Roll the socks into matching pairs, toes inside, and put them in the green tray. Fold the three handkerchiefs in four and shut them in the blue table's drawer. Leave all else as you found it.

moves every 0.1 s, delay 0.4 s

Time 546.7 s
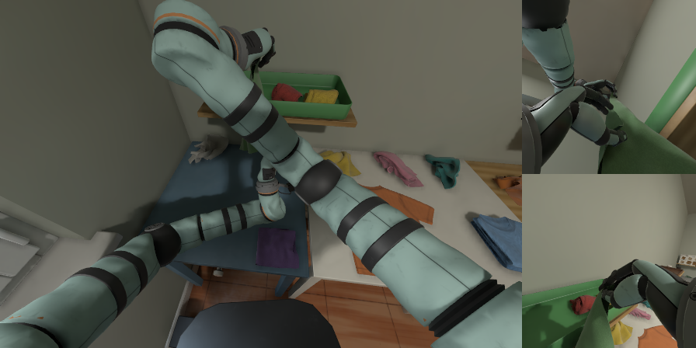C549 R501531358503563578585458531000t514540602i520545605m504544603e531565301 L506574347480466592495594534043t513488605i518433605m503432605e446600284 E497541

L500498498
hold
L500499498
hold
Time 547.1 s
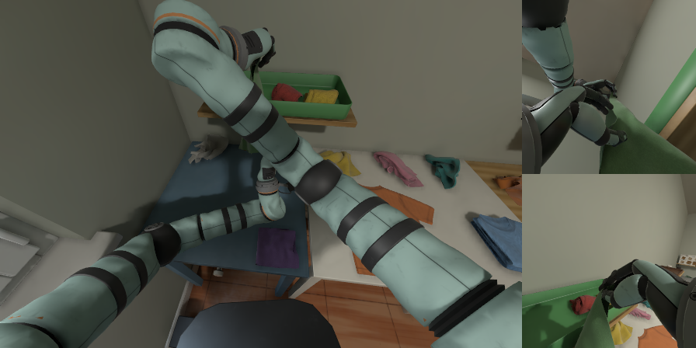C549 R501531358503563578585458531000t514540602i520545605m504544603e531565301 L506574347480466592495594534044t513488605i518433605m503432605e446600284 E497541

hold
hold
hold
hold
Lt500499500i500501500m500501500
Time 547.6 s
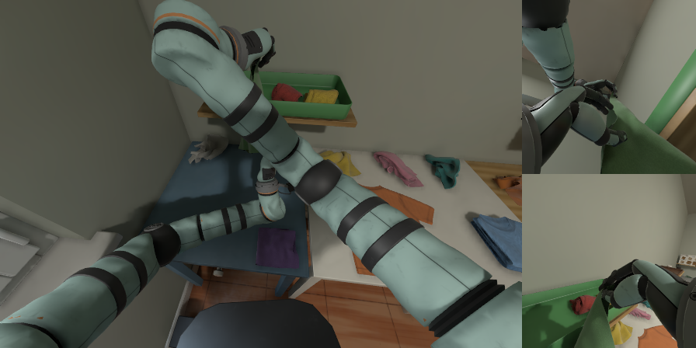C549 R501531358503563578585458531000t514540602i520545605m504544603e531565301 L506574347480466592495594534043t513488605i518433605m503433605e446600284 E497541

L500499499t500498500i500503500m500503500
L500500499t500497500i500502500m500501500e501498502
L500501498499500499500t500491499i500506499m500503499
L499501498t500496500i500504500m500504500
L499501499499500500500t500498500i500502500m500501500
L500501499499500500500t500494499i500505500m500503500
L500501498499500500500t500497500i500504500m500503500
L500501499499500500500t500496500i500505500m500505500
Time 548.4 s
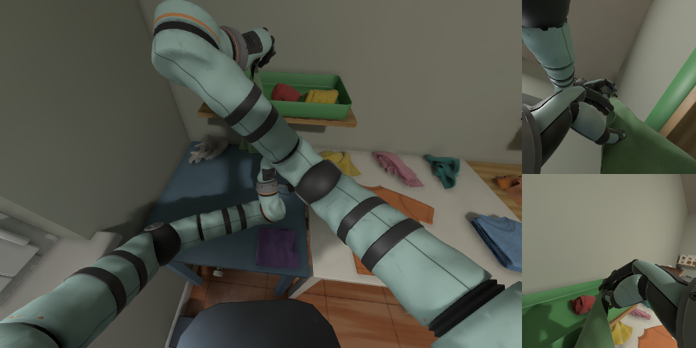C549 R501531358503563578585458531000t514540602i520545605m504544603e531565301 L505575347480467592496594533033t513482604i518438605m503436605e446600284 E497541

L500501499499500500500i500504500m500506500
L500500499498500500500t500497500i500504500
L500500499t499497500i500504500m500504500
L500501499499500500500t499496500i500504500m500504500
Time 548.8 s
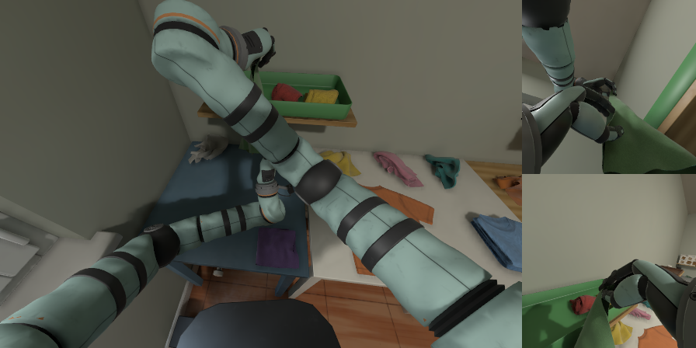C549 R501531358503563578585458531000t514540602i520545605m504544603e531565301 L505576347480469593496595531026t513479604i518442605m504439605e445601283 E497541

L500501498498500500500i500504500m500504500
L500500498t500497500i500505500m500504500
L500500499499500499500t500496500i500505500m500504500
L500500499499500499500t500496500i500505500m500504500
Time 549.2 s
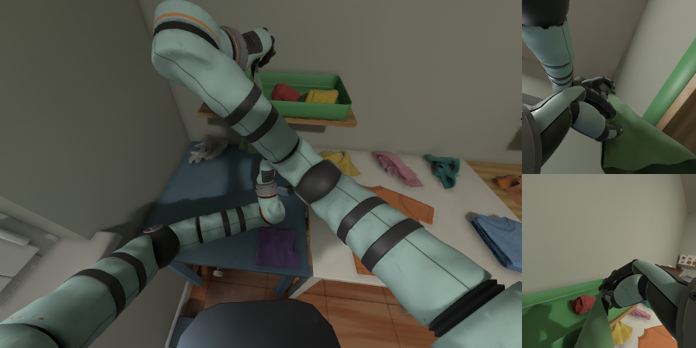C549 R501531358503563578585458531000t514540602i520545605m504544603e531565301 L505577347480471593496596529018t513476604i518447605m504445605e445601283 E497541

L500500499499500500500t500496500i500505500m500504500
Lt500496500i500505500m500505500
L500499499499500500500t500496500i500505500m500505500
Lt500496500i500505499m500505500
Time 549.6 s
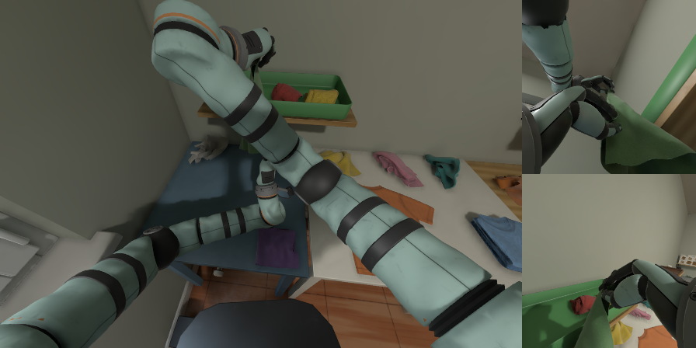C549 R501531358503563578585458531000t514540602i520545605m504544603e531565301 L505578347480473594497596527009t513472604i518452605m504450605e445602282 E497541

Lt500496500i500506498m500505500
Lt500495500m500505500
Lt500494500m500506500
Lt500494498i499502499m500502499
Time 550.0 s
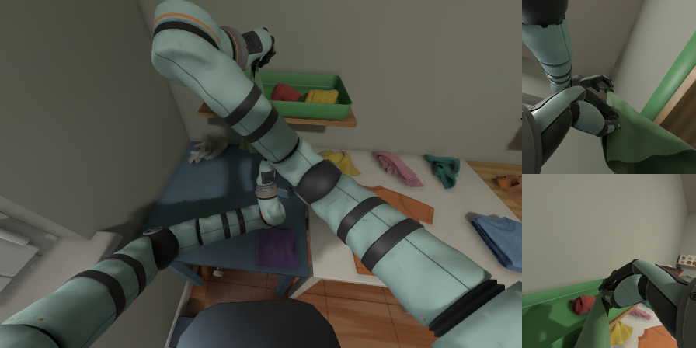C549 R501531358503563578585458531000t514540602i520545605m504544603e531565301 L505578347480474595497597525000t513469605i518457606m504455605e445602282 E497541

Lt501485495i498508497m500505497
Lt502478491i498513494m501507495
Lt503476491i498515494m501508496
Lt503477490
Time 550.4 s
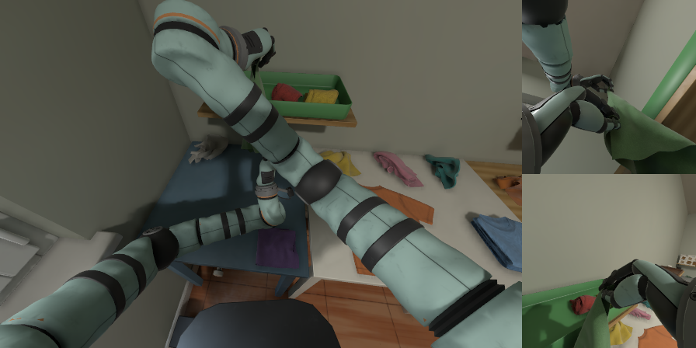C549 R501531358503563578585458531000t514540602i520545605m504544603e531565301 L505578347480474595497597525000t512468606i518458605m503459606e445602282 E497541

Lt503477490
Lt502477490m500508496
Lm500508496
hold
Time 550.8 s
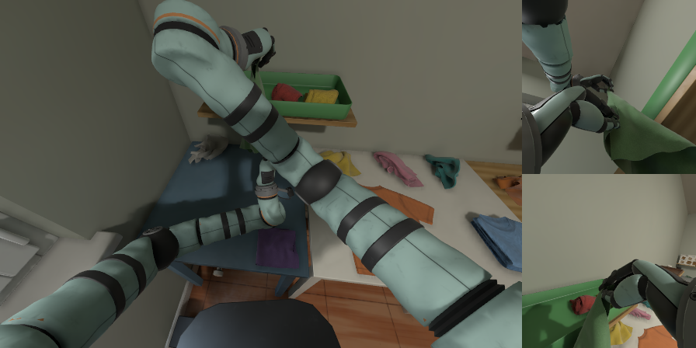C549 R501531358503563578585458531000t514540602i520545605m504544603e531565301 L505578347480474595497597525000t512467605i518459605m504458606e445602282 E497541

hold
hold
hold
hold
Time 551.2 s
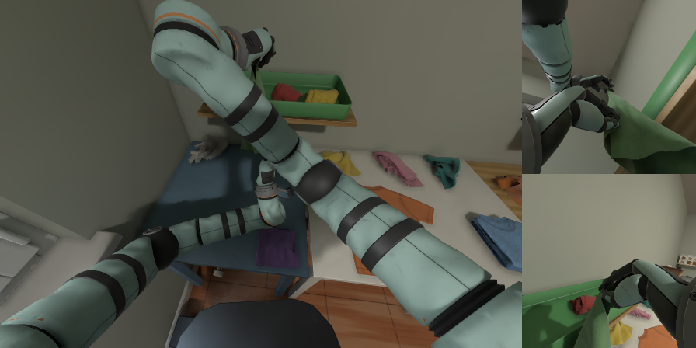C549 R501531358503563578585458531000t514540602i520545605m504544603e531565301 L505578347480474595497597525000t513467605i519460605m503460605e445602282 E497541

hold
hold
hold
hold
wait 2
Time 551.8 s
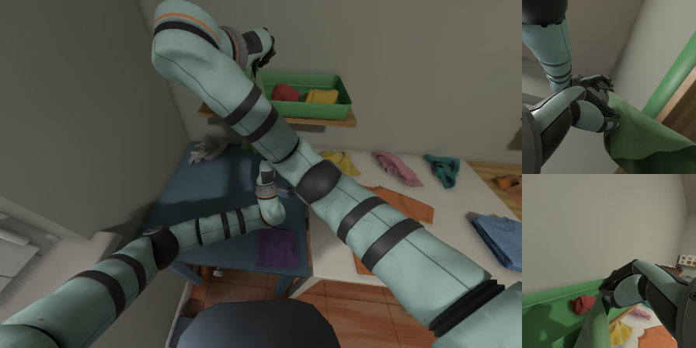C549 R501531358503563578585458531000t514540602i520545605m504544603e531565301 L505578347480474595497597525000t513467605i519460605m503461605e445602282 E497541

Le505511490
Le510520479
Le513521475
Le515519475
Le518518475
Le520515474
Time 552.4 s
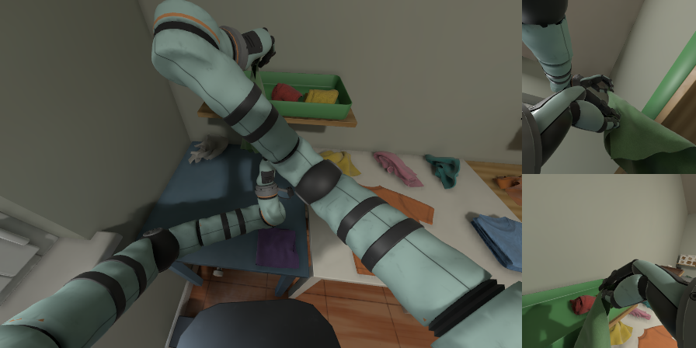C549 R501531358503563578585458531000t514540602i520545605m504544603e531565301 L505578347480475595497597525000t513467605i519460605m503461605e447606277 E497541

Le521511476
hold
hold
hold
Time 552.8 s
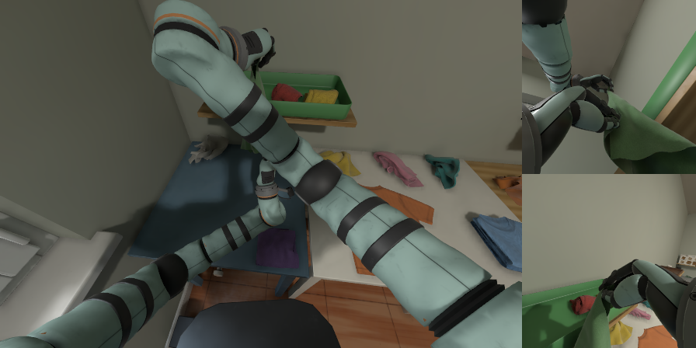C549 R501531358503563578585458531000t514540602i520545605m504544603e531565301 L505578347480475595497597525000t512467605i519460605m503461605e454614266 E497541

hold
hold
R502499498 L499498496498500500500
R503500497499499500500 L496498494496500499500
R504503497498498499500 L493497490492501499500e489507492
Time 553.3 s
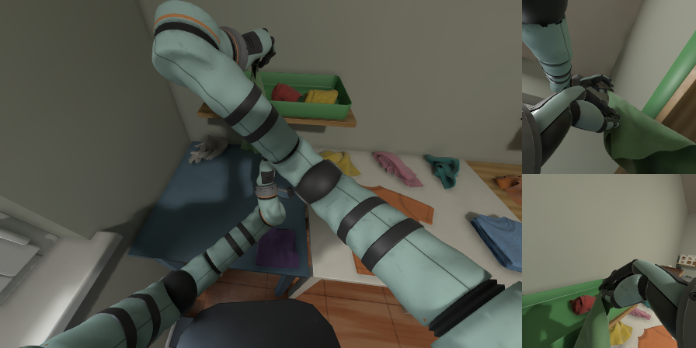C549 R501531358503563578585458531000t514540602i520545605m504544603e531565301 L505579347480475595497597525000t512467605i519460605m503461605e457616262 E497541

R505505496498497499500 L491497488489501499500
R506506495498496499500 L488497486486501498500
R507507495497495499500 L487496485485502497500e490510480
R507508495497495498500e506513498 L487496485485502497500e488507485
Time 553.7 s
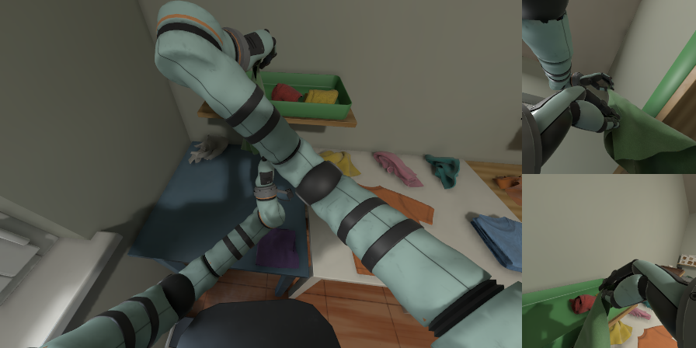C549 R502532358502564577585458533000t514540602i520545605m504544603e532566301 L503578345480482596498598518000t512467605i519460605m503461605e454618260 E497541

R508508495497495498500 L488497487485502498500e490505489
R508508495496495498500 L489498491485502498500e492503493
R508509494496495499500e506514497 L489498493486502497500e493501497
R510511493496493499500e507518495 L489498494486502497500e493500499
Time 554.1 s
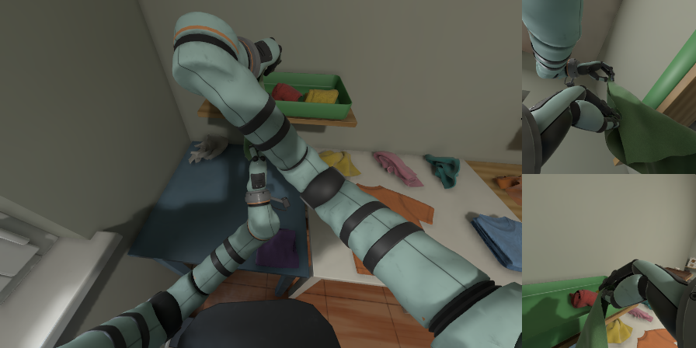C549 R504536356498567574581458541000t514540602i520545605m504544603e535572301 L498578339483505598501600496000t512466605i519460605m503461605e449622251 E497541

R512513491495491498500e509519494 L488499495485503497500e493500501
R513514490494490497500e510519495 L488499496484503497500e493499503
R512514490494490498500e511517495 L489500497485503497500e494498505
R511513491494491498500 L490500498486504497500e493498507
